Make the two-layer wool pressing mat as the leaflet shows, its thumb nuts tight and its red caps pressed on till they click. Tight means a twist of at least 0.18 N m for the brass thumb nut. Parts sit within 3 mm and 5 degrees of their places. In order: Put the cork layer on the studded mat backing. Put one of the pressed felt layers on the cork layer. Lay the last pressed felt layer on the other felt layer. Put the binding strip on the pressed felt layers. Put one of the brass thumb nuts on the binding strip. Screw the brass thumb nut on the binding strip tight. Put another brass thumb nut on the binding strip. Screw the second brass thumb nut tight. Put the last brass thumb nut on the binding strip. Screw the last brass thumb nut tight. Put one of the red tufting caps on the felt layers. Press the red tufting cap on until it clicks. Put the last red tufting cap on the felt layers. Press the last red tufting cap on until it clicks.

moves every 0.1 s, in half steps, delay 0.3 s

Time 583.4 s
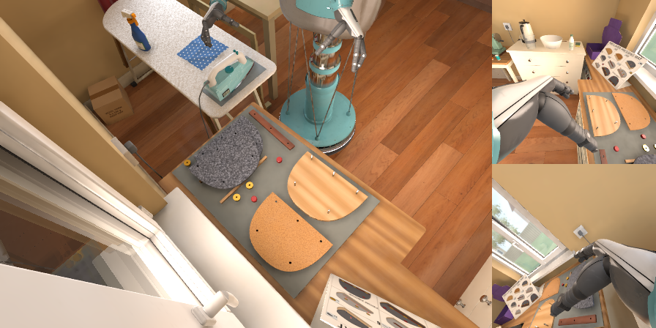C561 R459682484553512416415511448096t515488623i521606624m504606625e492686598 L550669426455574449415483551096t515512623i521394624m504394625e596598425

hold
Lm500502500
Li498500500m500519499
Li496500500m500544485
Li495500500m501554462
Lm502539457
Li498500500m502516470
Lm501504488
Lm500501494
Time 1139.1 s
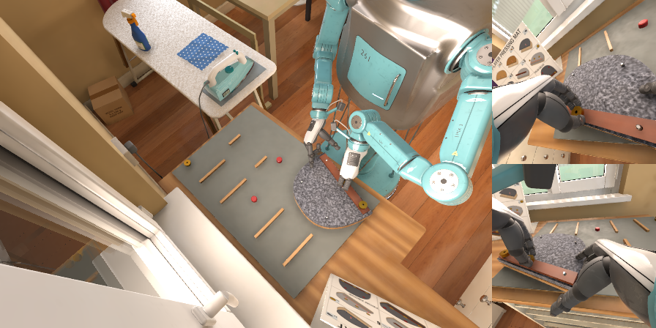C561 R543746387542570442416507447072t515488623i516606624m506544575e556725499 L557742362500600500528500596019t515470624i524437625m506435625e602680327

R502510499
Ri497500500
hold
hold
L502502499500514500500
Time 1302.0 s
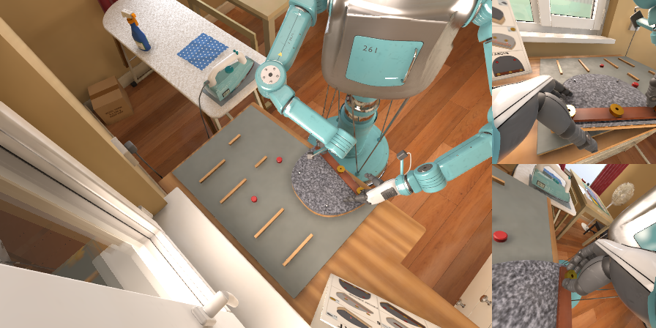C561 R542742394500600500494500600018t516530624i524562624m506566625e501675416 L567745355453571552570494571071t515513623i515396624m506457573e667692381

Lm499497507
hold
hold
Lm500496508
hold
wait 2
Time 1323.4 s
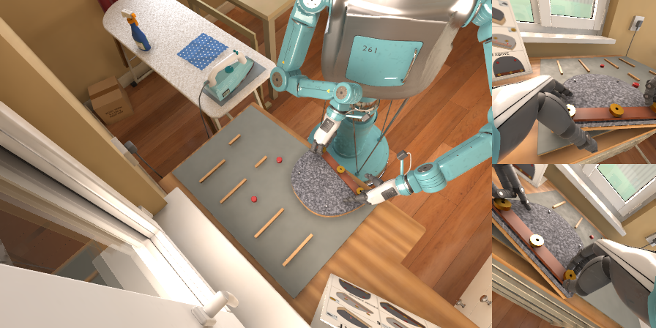C561 R543742393501600499422500437020t514529624i524564625m506565625e518721461 L567745354452571551570495572072t515513623i515396624m506456573e667692381

R499502498500398500500t500495499i500504500m500504500 Lm500499506
R499502498500386500500t500494499m500504500
R502500499500384500500t499496500i500502501m501503501
R502500499499384498500i500502500
R500500500501384497500i500501500
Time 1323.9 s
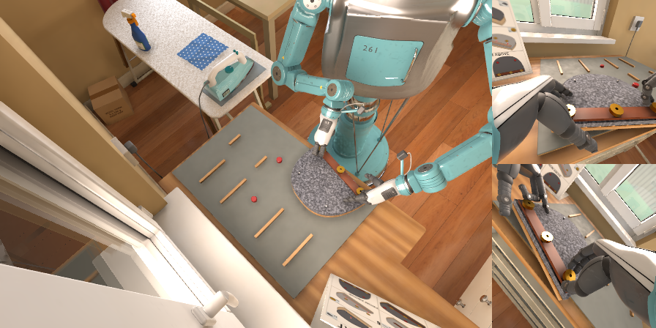C561 R542743394500600500454500411028t516526624i523569625m506568625e511720470 L567745354452571552570495572071t515513623i515396624m506456574e667691381

R500500500501386497500
R499498498501386497500t500501500
R498498496501386497500
R498500496501386497500
R498500496501386497500
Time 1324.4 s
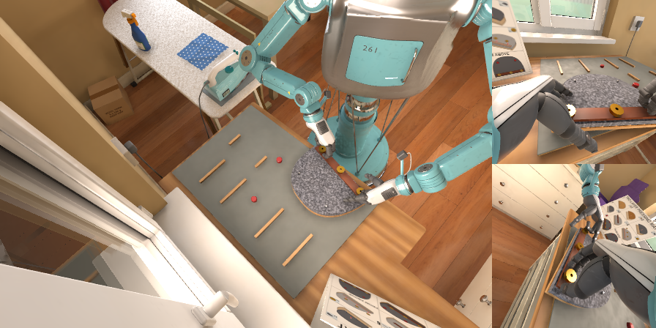C561 R543743394498600500553501415035t515521624i523571625m507571625e484702469 L567745354452571551570495572071t515513623i515396624m506457574e667691381

R501498497501384497500
R501498497501384497500
R501500497501384497500
R501500497502384499500
R501500497503384501500
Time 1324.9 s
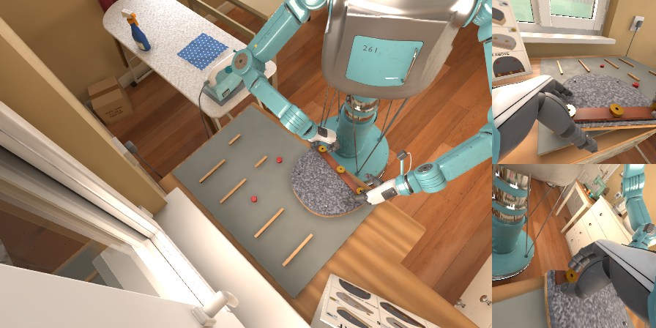C561 R542743394499600499600501502034t515522624i523571625m507571625e482693450 L567745354452571551570495572071t515513623i515396624m506457574e667691381

R501498497501384502500e549458414
R501498497500384500500e540430414
R498500496500386500500e540416418 Lm500498505
R498500496501388502500e545416429
R499500498501388502500e544426443
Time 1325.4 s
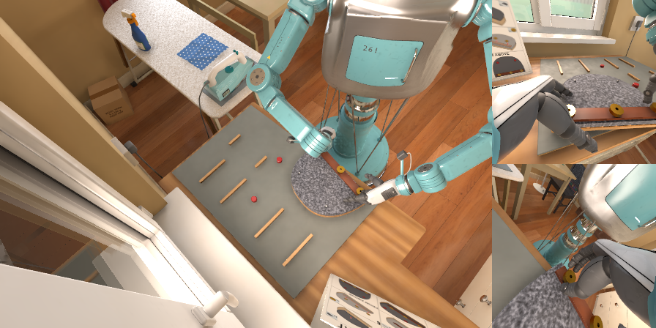C561 R543743394500600499548500587034t515522624i523571625m507571625e495688428 L567745354452571551570495572071t515513623i515396624m506457574e667692381

R499500498501394502500e538442459
R499502498500420500500
R499502498500450500500
R499502498500478500500
hold
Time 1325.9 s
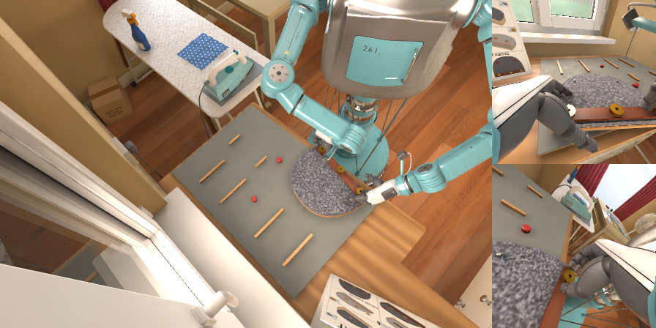C561 R542743394500600500451500587034t515522624i523571625m507571625e506669411 L567745354452571552570495572071t515513623i515396624m506457574e667692381

hold
hold
hold
hold
hold
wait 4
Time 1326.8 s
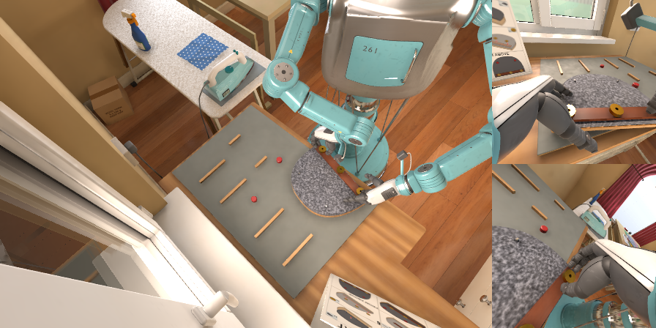C561 R542743394500600499433501574034t515522624i523571625m507571625e507667410 L567745354452571552570495572071t515513623i515396624m506457574e667692381

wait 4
Lm499498505
hold
Rt500504500i500497500m500496500
Rt500510500i500491500m500495500
Rt500505500i500490500m500494500
Rt500499500i500495500m500494500
Rt500501500i500499500m500497500
Rt501510498i500497499m500498499 Lm500499506
Rt502518495i499494498m500495497
Rt501518495i499493498
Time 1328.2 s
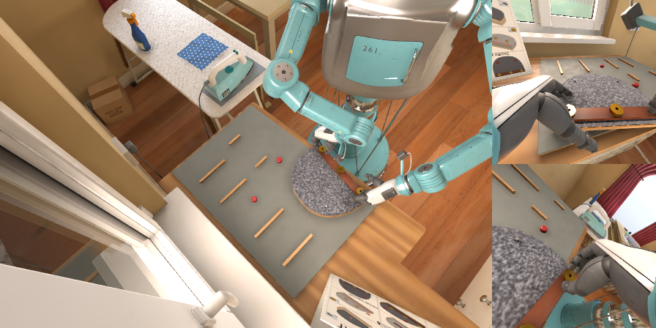C561 R542743394500600499433501574023t515526625i524563626m507564626e507667410 L567745354452571551570495572071t515513623i515396624m506457574e667692381

Rt501514496i499494498 Lm501498505
Rt501516496i499493498m499495498
R498500501503504501500t502518494i499492497m499494497
R498502501502518499500t502519494i498491497
R498502501500542500500
R498502501500576500500e480510513
R498502501502602499500t502519494 Lm499498505
